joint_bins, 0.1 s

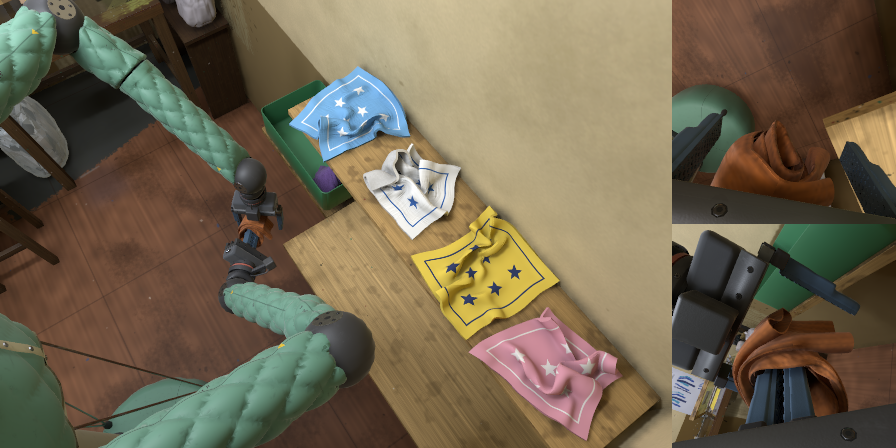R joints 76 1 -141 95 -42 -63 -174, 629 241 893, 62 76 -19, 42 -53 -74, 3. L joints 81 46 -125 101 -99 48 109, 656 261 860, -9 -11 -99, 78 -63 0, 105. Torso joints 930. Base. Camera 525 -362 2079, 23 37 -90, 83 -55 -2

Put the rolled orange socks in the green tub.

128 128 128 128 128 128 128 0 128 128 128 129 127 128 129 242 128 128 128 128
